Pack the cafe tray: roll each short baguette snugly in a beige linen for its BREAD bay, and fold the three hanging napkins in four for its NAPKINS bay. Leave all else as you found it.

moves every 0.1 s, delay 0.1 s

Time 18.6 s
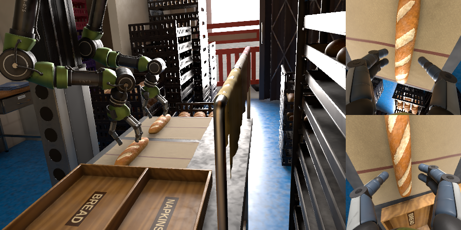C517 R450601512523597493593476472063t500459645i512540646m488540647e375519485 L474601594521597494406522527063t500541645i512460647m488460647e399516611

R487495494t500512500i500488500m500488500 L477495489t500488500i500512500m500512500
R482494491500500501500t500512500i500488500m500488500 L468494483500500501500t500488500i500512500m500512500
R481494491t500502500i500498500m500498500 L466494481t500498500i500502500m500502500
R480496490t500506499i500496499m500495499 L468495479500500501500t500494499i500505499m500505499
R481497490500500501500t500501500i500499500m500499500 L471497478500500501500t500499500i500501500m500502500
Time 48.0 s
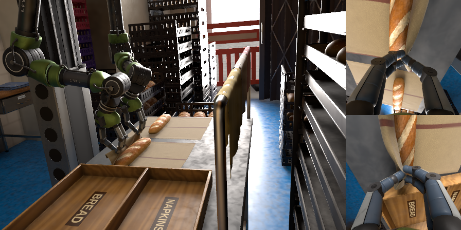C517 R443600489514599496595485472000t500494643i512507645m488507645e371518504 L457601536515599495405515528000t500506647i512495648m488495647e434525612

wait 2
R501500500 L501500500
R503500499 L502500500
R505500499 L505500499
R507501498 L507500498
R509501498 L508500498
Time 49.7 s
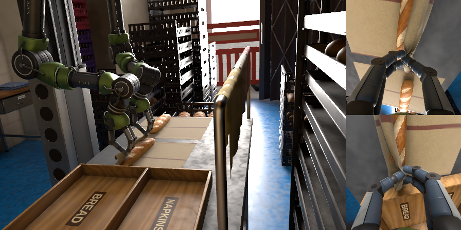C517 R451602486515599496595485472000t500494643i512507645m488507645e379521503 L465601534515599495405516528000t500506647i512495648m488495647e436525607

R501500500
hold
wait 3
R502500500t500502500 L502500500t500481490i500516492m500513493
R504500499499500499500t500494502i500506501m500506501 L505501499500500499500t500493495i500505496m500502497
R507501498t500478503i500520502m500520502 L508501498t500516499i500486499m500484500
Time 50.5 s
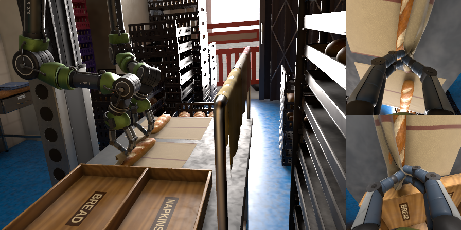C517 R452602486515599496595485472000t500494643i512507645m488507645e379521503 L466602534515599495405516528000t500506647i512495648m488495647e436525606

R507501498t500471503i500529502m500526502 L509501498t500530499i500474499m500471500
R508501498500500499500t500473501i500525501m500525501 L509500497t500530500i500473499m500472500
R507500498 L509500497500500499500t500521499i500476499m500478499
R507500498m500508499 L508500497m500489499
R507500498 L508500498t500504500i500493500
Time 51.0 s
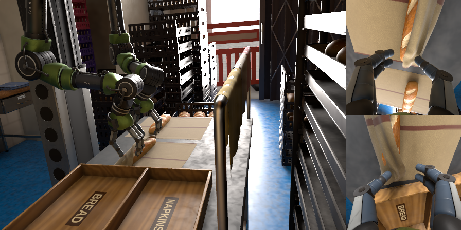C517 R455602485516599495595483472055t500463646i512536647m488535647e382522502 L470602532516599495405517528050t500535645i512469647m488467647e437525604

R507500498 L508500498499500499500
R507499498499500499500 L508499498
R507499498 L509499498
R507499498 L509499498
R507499498 L509499498
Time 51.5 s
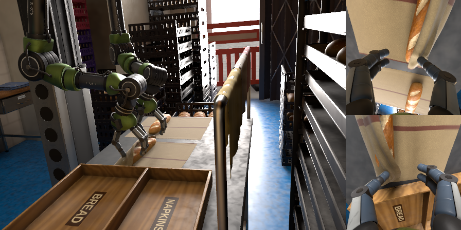C517 R459602484517598495595482473060t500461646i512538647m488538646e384522501 L473602531517598495406518528060t500539645i512462647m488462646e438525602

R507499498 L508499498
R507499498 L508499498500500499500
R508499498500500499500 L508499497
R508498498 L508499497
R507498499 L508498497
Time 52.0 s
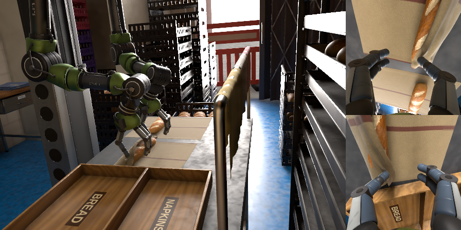C517 R462602483517598495594482473060t500461646i512538647m488538646e387523501 L477602531517598495406518528060t500539645i512462647m488462646e440525600

R506498499 L508498498
R506499499 L507499498
R505499498 L506499499500500499500
R505499499 L505499499
R503498499 L504498499
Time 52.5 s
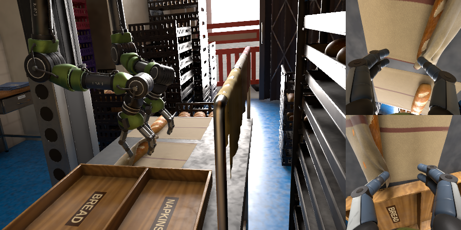C517 R465601482518598495594481473060t500461646i512538647m488538646e390524500 L481601529518598495406519528060t500539645i512462647m488462646e441525598

hold
R500499500 L501499500
hold
hold
hold
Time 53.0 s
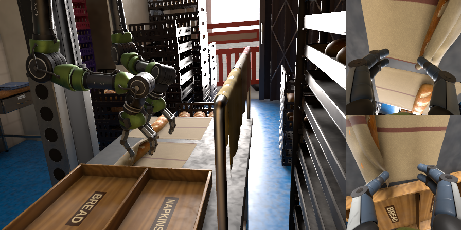C517 R466601482518598495594481473060t500461646i512538647m488538646e391524500 L482601529518598495406519528060t500539645i512462647m488462646e442525597

hold
hold
R499499501 L499499501
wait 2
R499499502500501499500t500508500i500491500m500492500 L500499504
R499498502500502499500t500501499i500499499m500499500 L501498509
R499498503500503500500t500505499i500496499m500496500 L502497516
R499497503500504500500t500505500i500495500m500495500 L504496522
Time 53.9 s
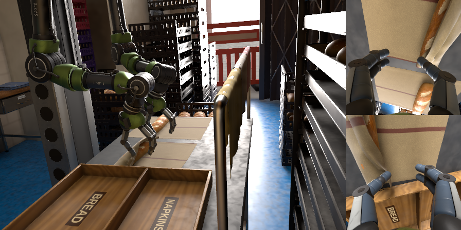C517 R466601482518598495594481471053t500464645i512534647m488535647e391524500 L483601530518598495406519528060t500539645i512462647m488462646e441525598

R498496504500505500500t500505500i500495500m500495500 L504495529500500499500
R498496505500506500500t500505500i500495500m500495500 L506494535
R498495507500507501500t500505500i500496500m500495500 L505494541
R498495508500508501500t500503500i500498500m500498500 L505494544500500499500
R498495508500509500500t500502500i500498500m500497500 L504495546
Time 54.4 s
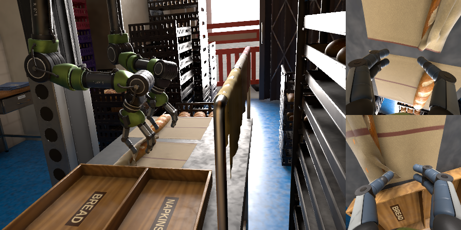C517 R466599484517598493591482463039t500472645i512528646m488528647e390524500 L485599544519598494406520528060t500539645i512462647m488462646e436525605

R497496509501509500500t500503500i500498500 L503496547500499499500
R497497509501509500500t500500501i500500501m500499500 L501497547500499499500
R497498510501509501500t500500501i500499500m500499500 L499497547
R497499511501508502500t500499500 L496498548500500499500
R496499513502508502500 L494498549
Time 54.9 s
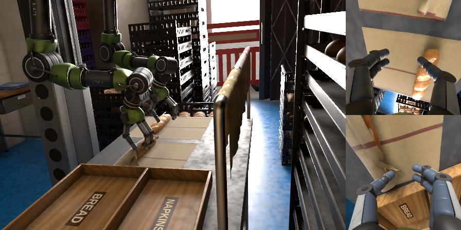C517 R465598488515598492586483451037t500473646i512527647m488526647e388523500 L486597564520598493406521527060t500539645i512462647m488462646e424524613

R496499514502508502500 L492499549
R495498515502508502500 L490499548501500499500
R495499516502508502500 L488499548
R495499517503508502500 L487499547501500498500
R494499518503509503500 L486499546
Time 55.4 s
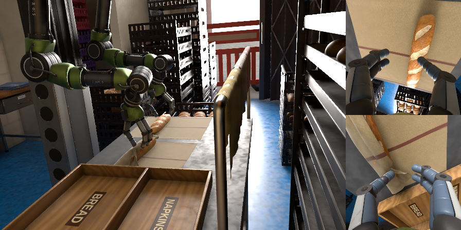C517 R463598494511599492580487441036t500473646i512526646m488526647e387523499 L482597585520598493406521527060t500539645i512462647m488462646e410520614

R494499518503509503500 L485499545
R493499518502508503500 L484500544501500501500
R493500517502508502500 L486500536
R495500512 L490501522
hold
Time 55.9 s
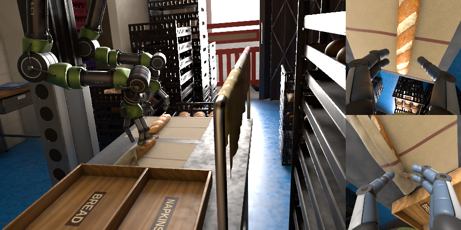C517 R460598502506600494572492431036t500473646i512526646m488526647e385523497 L475596602520598493406521527060t500539645i512462647m488462646e398516604

hold
L500500501
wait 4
R500500500 L500500499
hold
hold
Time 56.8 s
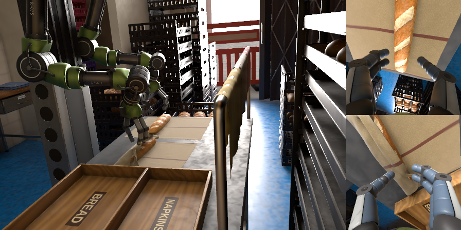C517 R460598502506600495571492430036t500473646i512526646m488526647e385523497 L475597604520598494406521527060t500539645i512462647m488462646e397516602

hold
R497502503501502501500
R495504507502503501500
R492507512502505502500
R490508515503505502500
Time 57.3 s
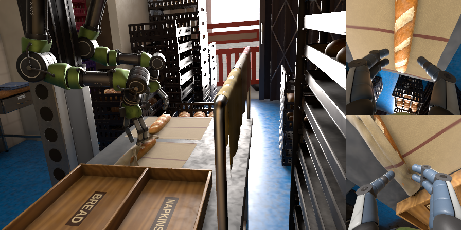C517 R459598504505600496570494429036t500473646i512526646m488526647e385523497 L475597603520598494406521528060t500539645i512462647m488462646e397516602

R488508516503506503500
R489508515503506503500
R490507513502506503500
R492506511502505502500
R495504507
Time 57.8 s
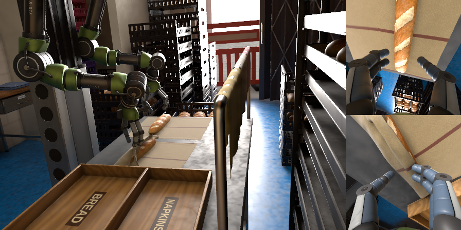C517 R454602510500600499564499423036t500473646i512526646m488526647e383522496 L475597603520598494406521527060t500539645i512462647m488462646e397516602

hold
hold
hold
Rm500502501
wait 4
Rm500503501
hold
hold
R502501499
R504500498
R507499498m500504501
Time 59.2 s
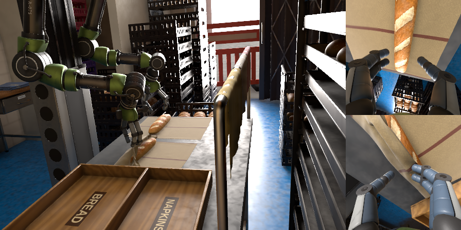C517 R453603511500600500562500422036t500473646i512526646m488525646e382522495 L475597603520598494406521527060t500539645i512462647m488462646e397516602

R509499497
R510498497
R510498497
R510498497
R510499497
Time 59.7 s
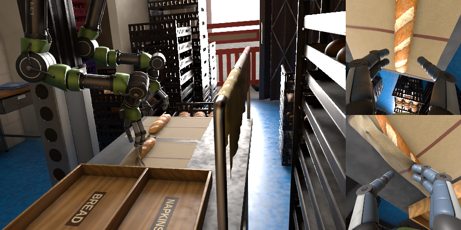C517 R457602510500600500562500422037t500473646i512526646m488527647e385523496 L475597603520598494406521527060t500539645i512462647m488462646e397516602

R510499496m500499500
R510499496m500498499
R510499497
R510500497
R510500497m500499500
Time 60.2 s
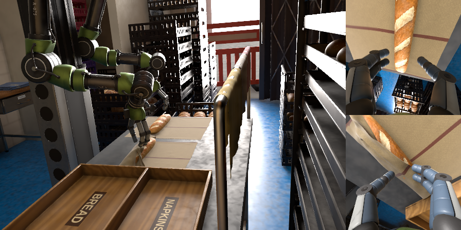C517 R461602509500600500562500422037t500473646i512526646m488527647e389524496 L475597603520598494406521527060t500539645i512462647m488462646e397516602

R510501497
R510501497
R510500497
R510498497
R510497497
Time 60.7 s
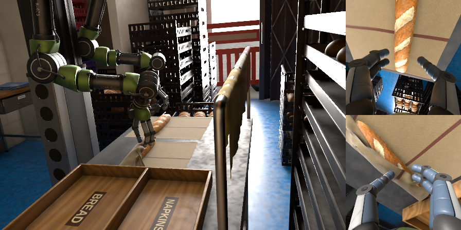C517 R465602508500600500562500422036t500473646i512526646m488526647e393524497 L475597603520598494406521527060t500539645i512462647m488462646e397516602

R509498497
R506499498
hold
hold
hold
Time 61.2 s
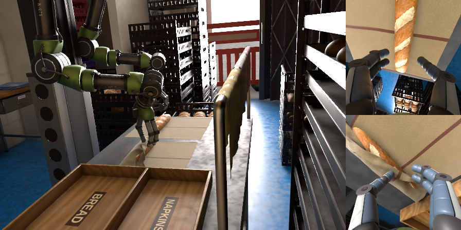C517 R469601507500600500562500422036t500473646i512526646m488526647e397525497 L475597603520598494406521527060t500539645i512462647m488462646e397516602

hold
hold
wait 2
R499498500499499499500t500493500i500507500m500507500
R499497500498497498500t500485500i500515500m500515500
R499495500497494496500t500480500i500520500m500520500
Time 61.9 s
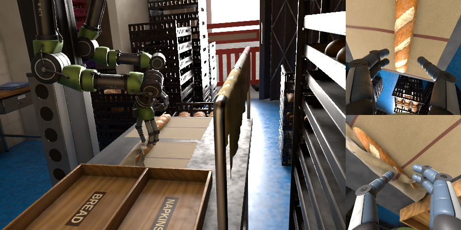C517 R469601507500600500563499422043t500469646i512529647m488529647e396525497 L475597603520598494406521527060t500539645i512462647m488462646e397516602

R499493500495491495500t500485500
R499489499494489493500
R499486499492486491500
R500485498491483490500
R501485497490480489500
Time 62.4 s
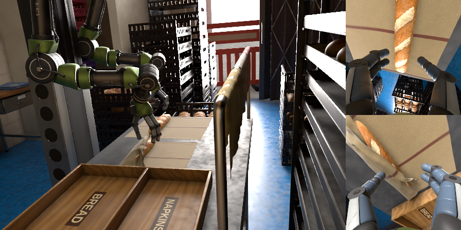C517 R469598506509599493572489431077t500452646i512546647m488546647e392524496 L475597603520598494406521527060t500539645i512462647m488462646e397516602

R505488495490476490500
R508492494490473492500
R510496494491470493500
R510498495492468495500
R508498497494467497500
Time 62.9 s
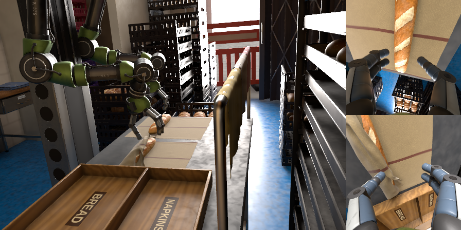C517 R472593504528595487589469467078t500452646i512547646m488547647e388523493 L475597603520598494406521527060t500539645i512462647m488462646e397516602

R506498499495466499500
R503498500496466500500
R501498501496466502500
R499498502497467503500
R497498502498467505500
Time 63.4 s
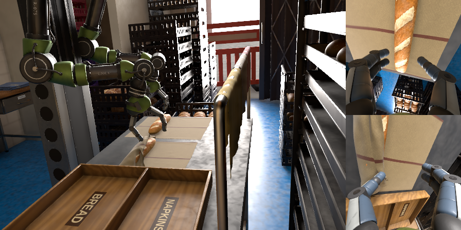C517 R475592504534594496593467517078t500452646i512547646m488547647e388523492 L475597603520598494406521527060t500539645i512462647m488462646e397516602

R494499501498467506500
R491499501498467508500
R489498500498467509500
R488497499497467510500
R487496498496467511500
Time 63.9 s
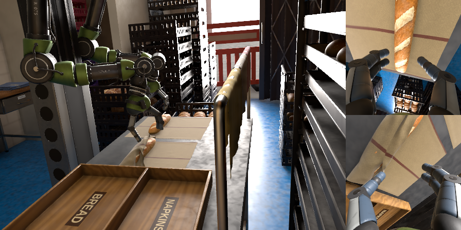C517 R471592504523597508577477560078t500452646i512547646m488547647e389523492 L475597603520598494406521527060t500539645i512462647m488462646e397516602

R487496497495468511500
R487495495494468511500
R488495494493469511500
R489497493492468509500
R491500494492468506500
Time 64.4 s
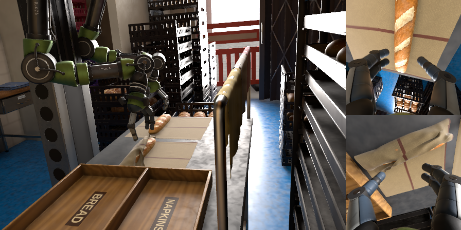C517 R466590502503600506542493590078t500452646i512547646m488547647e389523491 L475597603520598494406521527060t500539645i512462647m488462646e397516602

R492503495492467503500
R494505497493467500500
R495506498494466499500
R497506499494466498500
R497506500494466498500
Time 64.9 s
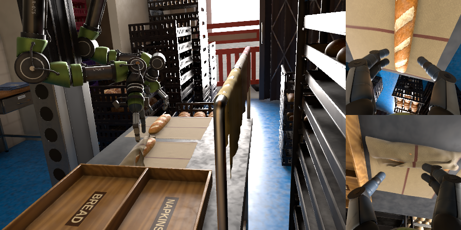C517 R463592500500600495494505600078t500452646i512547646m488547647e385522487 L475597603520598494406521527060t500539645i512462647m488462646e397516602

R498506502494466497500
R498506504495466496500
R498506506496467496500
R498505507496467496500
R498504509496468496500
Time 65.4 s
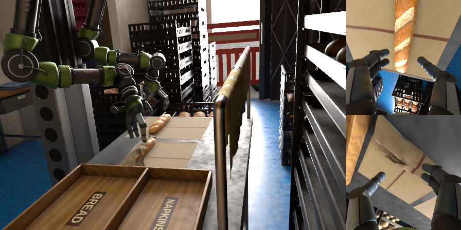C517 R462594501507599489452513587078t500452646i512547646m488547647e379519479 L475597603520598494406521527060t500539645i512462647m488462646e397516602

R497504510497470497500
R497503510497472497500
R496502510498474497500
R495502510498476497500
R495502510499479497500
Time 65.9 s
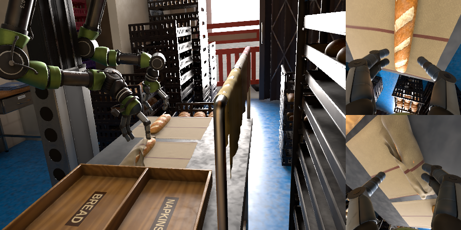C517 R461596506517598489418520554078t500452646i512547646m488547647e375516470 L475597603520598494406521527060t500539645i512462647m488462646e397516602

R495502509499482498500
R496501508499485498500
R496500507499487499500
R496500505499490499500
R498500504500493499500
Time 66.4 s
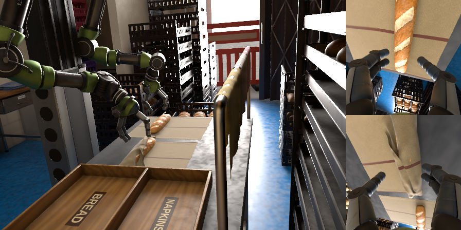C517 R460596509522597492409523533078t500452646i512547646m488547647e374513464 L475597603520598494406521527060t500539645i512462647m488462646e397516602

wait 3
R499500500
hold
hold
R500502500
R500505501
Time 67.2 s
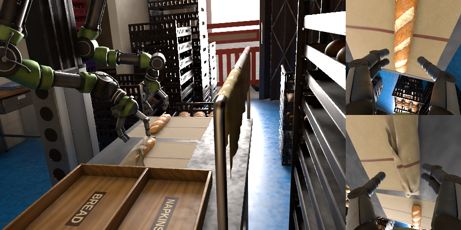C517 R459596510523597493407524528078t500452646i512547646m488547647e374512462 L475597603520598494406521527060t500539645i512462647m488462646e397516602

R500509501
R500512501
R501513500
R501514500
R501514500500499500500
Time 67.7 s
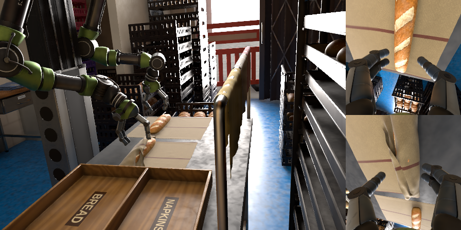C517 R459600510523597493407524528078t500452646i512547646m488547647e375513463 L475597603520598494406521527060t500539645i512462647m488462646e397516602

R500515500
R500515500
R500514500
R501514500
R502513500
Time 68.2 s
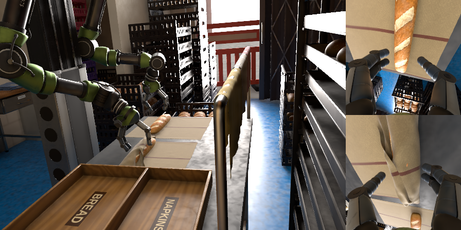C517 R459606510523597493407524527078t500452646i512547646m488547647e376515465 L475597603520598494406521527060t500539645i512462647m488462646e397516602

R501510500
R501507500
R500504500
hold
hold
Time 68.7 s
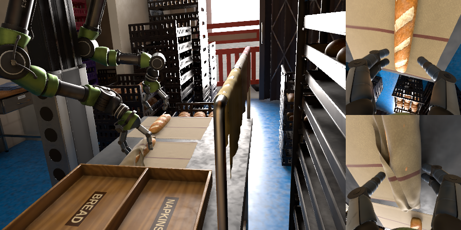C517 R460611510523597494407524527078t500452646i512547646m488547647e377516467 L475597603520598494406521527060t500539645i512462647m488462646e397516602

hold
Rt500504500i500496500m500496500
Ri500495500m500495500
Rt500505500i500495500m500495500
R500500500t500505500i500495500m500495500
Rt500505500i500495500m500495500
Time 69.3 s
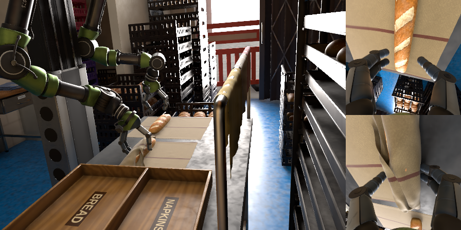C517 R460611510523597494407524527069t500456646i512542646m488542647e377516467 L475597603520598494406521527060t500539645i512462647m488462646e397516602

Rt500505500i500495500m500495500
Rt500505500i500495500m500495500
Rt500505500i500495500m500495500
Rt500505500i500495500m500495500
Rt500505500i500495500m500495500
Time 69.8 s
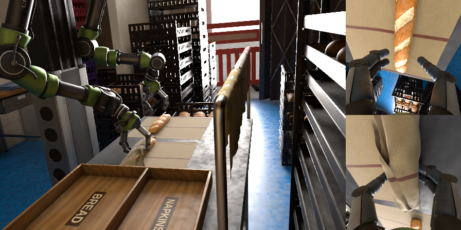C517 R460611510523597494407524527055t500464646i512535647m488535647e377516467 L475597603520598494406521527060t500539645i512462647m488462646e397516602

Rt500505500i500495500m500495500
Rt500505500i500495500m500495500
Rt500501500i500495500m500495500
Ri500495500m500495500
Ri500495500m500494500
Ri500494500m500494500
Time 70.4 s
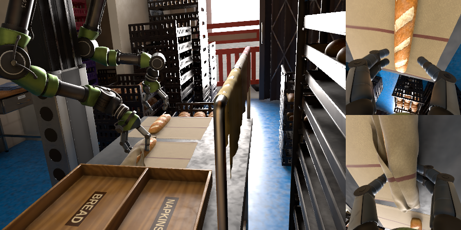C517 R460611510523597494407524527047t500466646i512531647m488531647e377516467 L475597603520598494406521527060t500539645i512462647m488462646e397516602

Rt500501499m500494499
Ri500494499m500493499
Rt500501499i500493499m500493499
Rt500501500
Rt500501500i500494500m500494500
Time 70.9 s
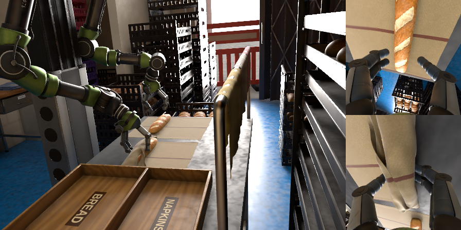C517 R460611510523597494407524527047t500463646i512527647m488527647e377516467 L475597603520598494406521527060t500539645i512462647m488462646e397516602

Rt500501500i500494500m500494500
Rt500500499i500494499m500493499
Ri500493499m500493499
Rt500501500i500493499m500492499
Rt500501500i500493499
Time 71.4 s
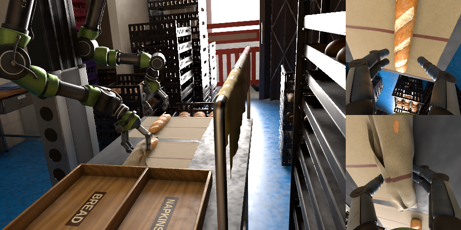C517 R460611510523597494407524527046t500459645i512523647m488523647e377516467 L475597603520598494406521527060t500539645i512462647m488462646e397516602

Rt500501500i500493499m500493499
Rt500501500i500493499m500493499
Rt500501500m500493499
Rt500501500i500493499m500493499
Rt500501500i500493499m500493499
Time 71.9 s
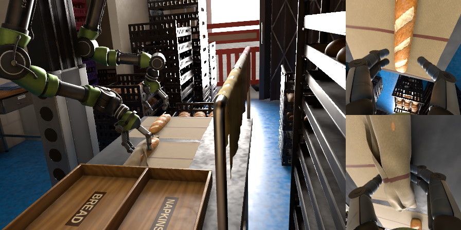C517 R460611510523597494407524527046t500455646i512518647m488518648e377516467 L475597603520598494406521527060t500539645i512462647m488462646e397516602

Rt500501500i500493499m500492499
Rt500501500i500493499
Rt500501500i500493499m500492499
Rt500501500i500493499m500492499
Rt500501500i500493499m500492499
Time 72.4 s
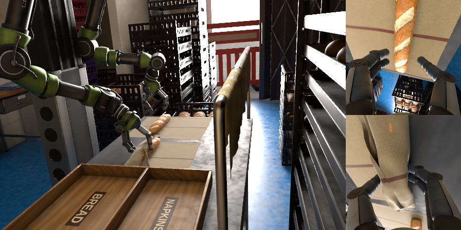C517 R460611510523597494407524527045t500451645i512514648m488513648e377516467 L475597603520598494406521527060t500539645i512462647m488462646e397516602

Rt500501500i500492499m500491498
Rt500501500i500492499m500491498
Rt500501500i500492499m500491498
Rt500501500i500492498m500491498
Rt500504501i500495498m500495498
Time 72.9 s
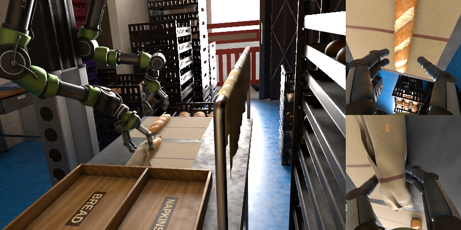C517 R460611510523597494407524527045t500446645i512508648m488508648e377516467 L475597603520598494406521527060t500539645i512462647m488462646e397516602

Rt500510501i500493497m500493497
Rt500515500i500491495m500491495
Rt500516500i500490495m500490495
hold
R500501500
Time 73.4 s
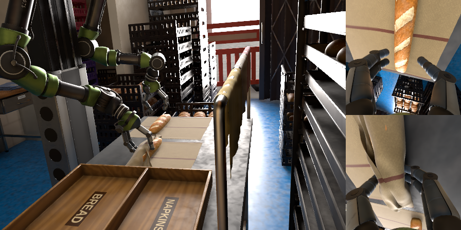C517 R460611510523597494407524527044t500446645i512507648m488506648e377516467 L475597603520598494406521527060t500539645i512462647m488462646e397516602

hold
R501501500
hold
R501502500
hold
hold
R501502500
hold
R501503500
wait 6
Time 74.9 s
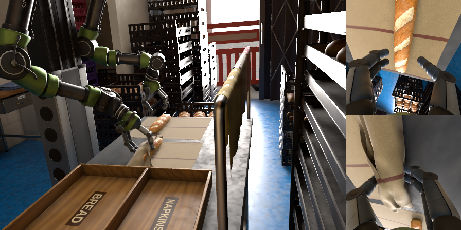C517 R460611510523597493407524527043t500445645i512506647m488505647e377516468 L475597603520598494406521527060t500539645i512462647m488462646e397516602

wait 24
R501502500500500502500
R501501499501500503500
R502500499502500506500
R503499499502500508500
R504497499503500511500
R505495499504500513500
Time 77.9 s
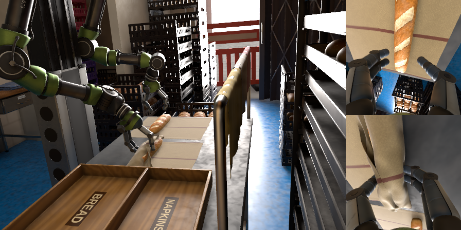C517 R460611509519598495406520527043t500445645i512506647m488505647e375516471 L475597603520598494406521527060t500539645i512462647m488462646e397516602

R507494498505500515500
R507493498505500516500
R508494498505500516500
R508494498505500516500
R508495498505500516500
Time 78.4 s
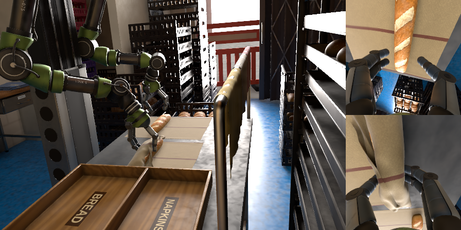C517 R462609509496600501404496528042t500447645i512506647m488506647e375518482 L475597603520598494406521527060t500539645i512462647m488462646e397516602

R508496498505500517500
R508496498506500517500
R509497498506500517500
R509497497505500517500t500514501
R508498497505500517500i500489495
